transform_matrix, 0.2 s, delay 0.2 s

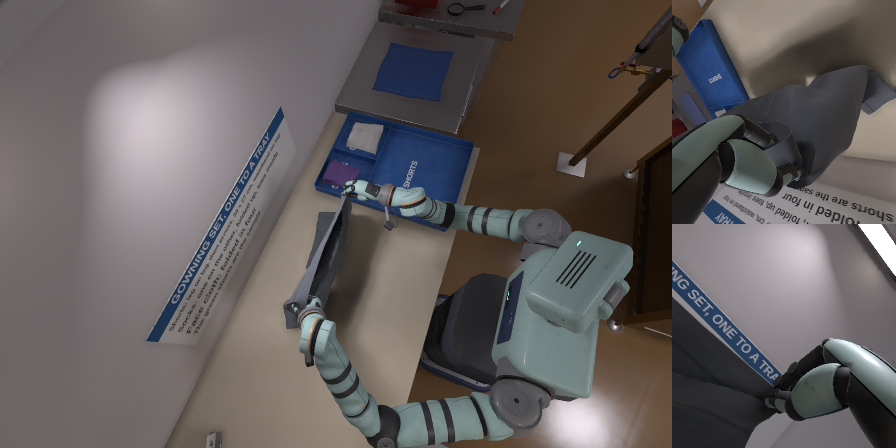R 631 -143 366, 75 0 -66, 66 0 75, 0, tips 16 34 105, 18 41 105, 4 36 104. L 639 210 353, 85 7 -51, 29 76 58, 0, tips 16 -38 103, 18 -48 106, 4 -41 103. Base. Camera 410 261 1213, 23 -32 -92, -92 -37 -10
right matrix: -0.005 0.659 0.752 0.631 1.000 0.004 0.002 -0.143 -0.002 0.752 -0.659 0.366; gripper: 0.000; thumb: 0.016 0.034 0.105; index: 0.018 0.041 0.105; middle: 0.004 0.036 0.104
left matrix: -0.433 0.287 0.855 0.639 0.647 0.759 0.073 0.210 -0.628 0.584 -0.514 0.353; gripper: 0.000; thumb: 0.016 -0.038 0.103; index: 0.018 -0.048 0.106; middle: 0.004 -0.041 0.103
base: 0.000 0.000 0.000

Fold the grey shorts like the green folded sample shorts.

right matrix: -0.005 0.682 0.731 0.595 1.000 0.004 0.004 -0.144 0.000 0.731 -0.682 0.332; thumb: 0.019 0.075 0.076; index: 0.014 0.012 0.086; middle: 0.005 0.023 0.095
left matrix: -0.408 0.380 0.830 0.603 0.728 0.684 0.045 0.210 -0.550 0.623 -0.556 0.318; thumb: 0.019 -0.073 0.078; index: 0.015 -0.017 0.088; middle: 0.004 -0.031 0.097
